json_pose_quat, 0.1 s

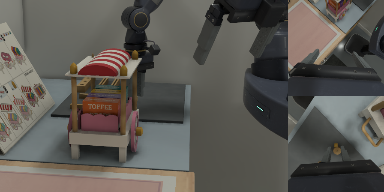R 475 -206 74, -1 1 -100, 76 65 0, 30. L 356 404 315, 22 -41 -89, -88 -47 0, 110. Base. Camera 546 1111 444, -7 -96 -28, -100 7 2
{"right": {"position": [0.475, -0.206, 0.074], "rotation": [0.008, -0.419, -0.908, -0.004], "gripper": 0.030}, "left": {"position": [0.356, 0.404, 0.315], "rotation": [0.123, 0.833, -0.499, 0.206], "gripper": 0.110}, "base": [0.000, 0.000, 0.000]}

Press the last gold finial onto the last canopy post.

{"right": {"position": [0.475, -0.206, 0.054]}}
